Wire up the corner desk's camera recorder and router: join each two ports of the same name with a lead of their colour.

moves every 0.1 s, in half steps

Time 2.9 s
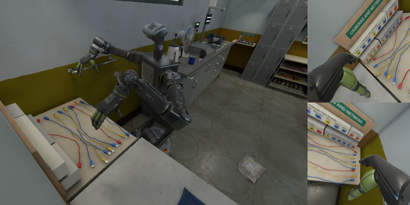C537 R396614472500600500417500444096t515488623i521606624m504606625r487607622l472604602e404594557 L456617364500600501584500554096t515512623i521394624m504394625r487393622l472396602e540611368

R501498502 L501498502
Rm500498500
Ri498500500m500481499r500489501l500498501
Ri496500500m500456485r500458494l502476507
Ri495500500m502445462r502437467l506446496
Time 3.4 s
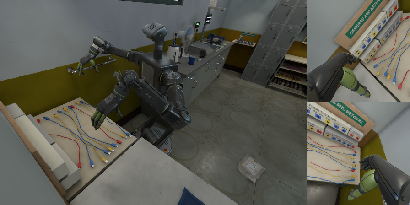C537 R396614472500600500417501444085t515488623i518605624m504571617r487576620l473588608e404594557 L456617364500600501584499554096t515512623i521394624m504394625r487393622l472396602e540611368

Rm502460457r503450448l507439468
Ri498500500m502483470r502478457l505462455
Rm501496487l501489465
Rm500499494l500501487
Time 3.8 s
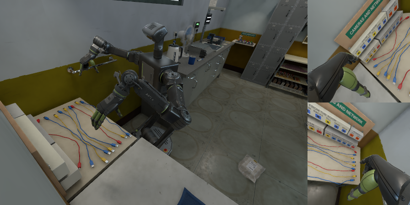C537 R396614472500600500417500444072t515488623i515605624m506544578r490540570l478538564e404594557 L456617364500600501584499554096t515512623i521394624m504394625r487393622l472396602e540611368

Rm500500495r500500498l501500496
Rr500500498l501500498 B500501506
Rr500500498 B501502521
Rr500500498 B502503538
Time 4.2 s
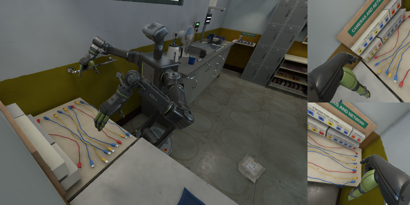C537 R397614467500600500419500441072t515488623i515605624m506544574r490539568l479538561e402594554 L462617362500600501582499558096t515512623i521394624m504394625r487393622l472396602e544611368

R504498499l500501499 L504498499 B503505549
B502505549
Rr500501499l500501499 B502504539
B501502520
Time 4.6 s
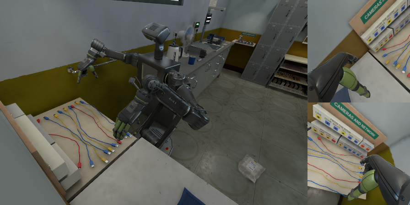C537 R404614448500600501428501431072t515488623i515606624m506544574r490540567l479539560e396594535 L481617352500600501573500568096t515512623i521394624m504394625r487393622l472396602e562611371

B500500509
B500497514
B502494530
B503491544
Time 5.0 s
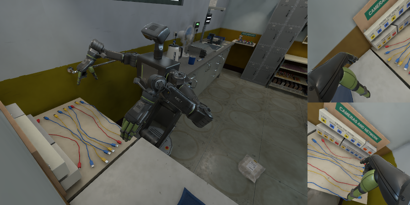C537 R405614443500600500432500426072t515488623i515606624m506544574r490540566l479539560e393594529 L489617352500600501569500573096t515512623i521394624m504394625r487393622l472396602e567611374

B504489555
B504488563
B505487569
B505486572
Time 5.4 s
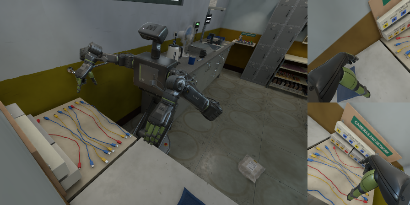C537 R413614423500600501448501414072t515488623i515606624m506544574r490540566l479539560e384594506 L513617351500600501553499585096t515512623i521394624m504394625r487393622l472396602e585611387

B505487570
B505488567
B504489560
B503490550
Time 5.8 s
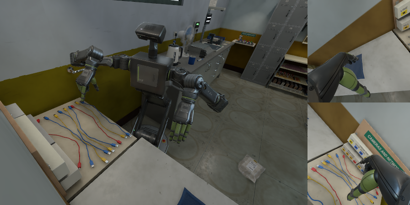C537 R424614406500600501466501406072t515488623i515606624m506544574r490540566l479539560e379594481 L536617355499600501535499594096t515512623i521394624m504394625r487393622l472396602e600611405

B502493538
B502495525
B501498511
B500499507
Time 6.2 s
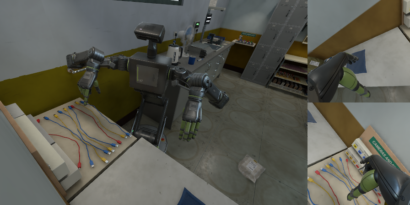C537 R428614401500600501472501404072t515488623i515606624m506544574r490540566l479539560e379594470 L543617357499600501529499596096t515512623i521394624m504394625r487393622l472396602e605611414

B499498515
B499496528
B499494541
B499493551
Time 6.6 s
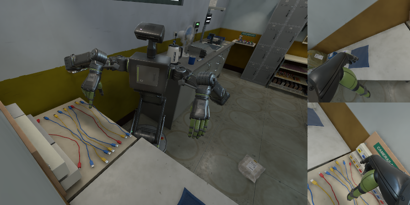C537 R436614395500600500482500402072t515488623i515606624m506544574r490540566l479539560e380594461 L556617363499600501520499598096t515512623i521394624m504394625r487393622l472396602e610611423

B499491559
B500490566
B500490572
B499490575
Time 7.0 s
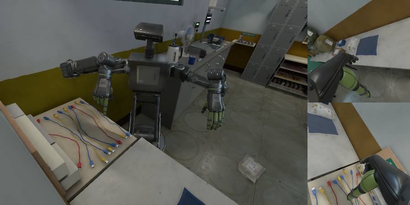C537 R455614384500600501503501400072t515488623i515606624m506544574r490540566l479539560e386594439 L579617377499600501499499600096t515512623i521394624m504394625r487393622l472396602e620611446

B499489576
B499489574
B499490571
B499491565
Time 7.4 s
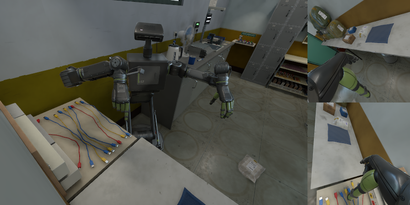C537 R478614378500600501525501403072t515488623i515606624m506544574r490540566l479539560e399594415 L600617399499600500477500597096t515512623i521394624m504394625r487393622l472396602e624611475

B499491558
B499493549
B499495539
B500496527
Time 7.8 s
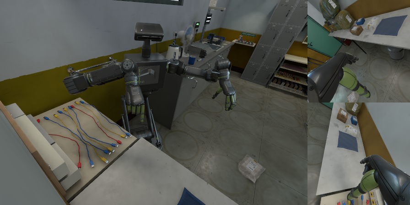C537 R493614376500600500538501408072t515488623i515606624m506544574r490540566l479539560e410594401 L610617414499600500463500593096t515512623i521394624m504394625r487393622l472396602e623611495

B500498515
hold
hold
hold
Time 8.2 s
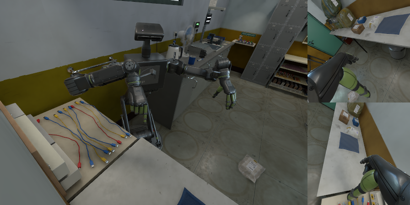C537 R495614376500600500540501408072t515488623i515606624m506544574r490540566l479539560e412594398 L612617416499600500462499592096t515512623i521394624m504394625r487393622l472396602e623611499

hold
R498494501 L498494501
R498484501e500486500 L498484501e499486498
R499468502e500470500 L499468502e500470500
R499454502e502458499 L499452502e499460498
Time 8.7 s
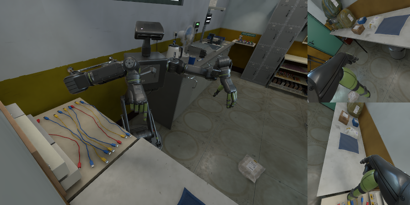C537 R495611376500600500540500408072t515488623i515606624m506544574r490540566l479539560e412591398 L612613416499600500462499592096t515512623i521394624m504394625r487393622l472396602e623608498

R499446502e504454499 L499446502e498454494
R499448502e502454499 L499448502e499454496
R499456502e500458500 L499456502e500458500
R498462501e500462500 L498462501e500462500
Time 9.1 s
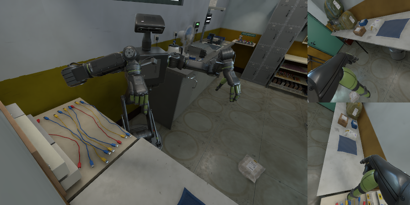C537 R495600376500600500540500408072t515488623i515606624m506544574r490540566l479539560e413581398 L612603416499600500462499592096t515512623i521394624m504394625r487393622l472396602e623598498

R496462501e500464500 L498460501e499462498
R497466503e500466500 L499464502e500464500
R499476502e498472501 L497474503e500470506
L497490503
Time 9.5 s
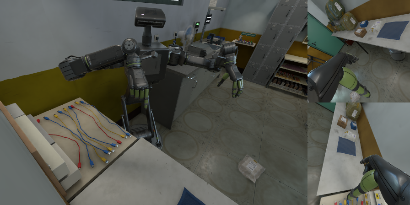C537 R495593376500600500540501408072t515488623i515606624m506544574r490540566l479539560e412573398 L611596416499600500462499592096t515512623i521394624m504394625r487393622l472396602e623590499

hold
hold
hold
hold
hold
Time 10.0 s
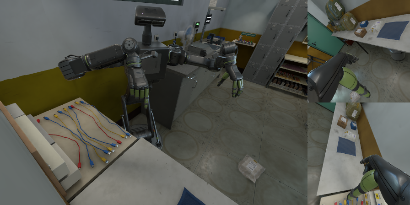C537 R495593376500600500540501408072t515488623i515606624m506544574r490540566l479539560e412573398 L611596416499600500462499592096t515512623i521394624m504394625r487393622l472396602e623590499

R499500504503500497500
R503508510509502493500
R507516517515504487500e488508503
R511522524524506481500e483508507
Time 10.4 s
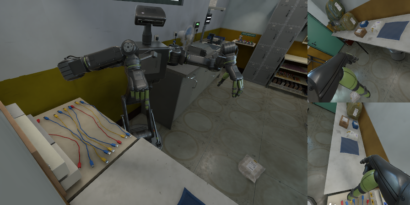C537 R496596379507599509538506408072t515488623i515606624m506544574r490540566l479539560e411574399 L612596416499600500462499592096t515512623i521394624m504394625r487393622l472396602e623589499

R515526531532510474500e477514508
R517528539541514470500e474516511
R519526545550518463500e469516517
R520522548558524461500e467524517
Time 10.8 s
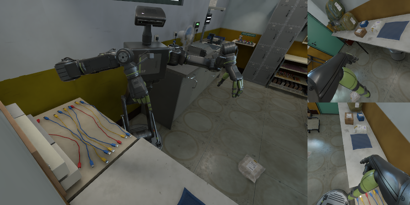C537 R502602389533586539531529409072t515488623i515606624m506544574r490540566l479539560e405577402 L611596416499600500462499592096t515512623i521394624m504394625r487393622l472396602e623590499

R521510552567532458500e462526521
R522498548577538456500e461522525
R519488538587546455500e458522528
R513474525595554455500e457518533
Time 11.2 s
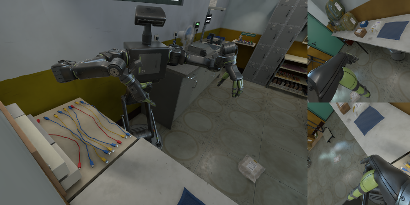C537 R508599399571536561521571433072t515488623i515606624m506544574r490540566l479539560e397582407 L611596416499600500462499592096t515512623i521394624m504394625r487393622l472396602e623589499

R505464505604560456500e456516537
R497462480613564458500e457516539
R483466455617570459500e455512546
R468476430622574460500
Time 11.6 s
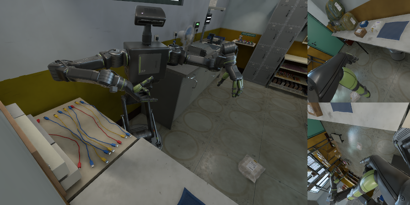C537 R507589390594471516530595498072t515488623i515606624m506544574r490540566l479539560e387586416 L611596416499600500462499592096t515512623i521394624m504394625r487393622l472396602e623590499

R448492411624576459500
R428516398626578461500
R406540395624580459500
R388564403620584460500
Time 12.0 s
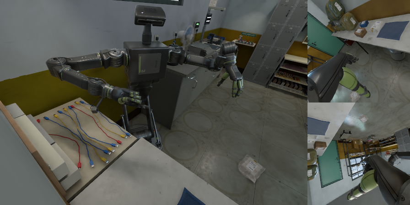C537 R489595364566472431570555545072t515488623i515606624m506544574r490540566l479539560e378586427 L611596416499600500462499592096t515512623i521394624m504394625r487393622l472396602e623589499

R373584419615584459500
R365598440609586459500
R360610467599586462500
R357612492590586464500
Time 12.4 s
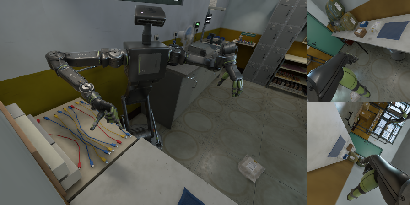C537 R456621351508533406599502510072t515488623i515606624m506544574r490540566l479539560e372582438 L611596416499600500462499592096t515512623i521394624m504394625r487393622l472396602e623589499

R362606518580586467500
R373598538571582472500
R387584550562576476500
R400572557553570483500
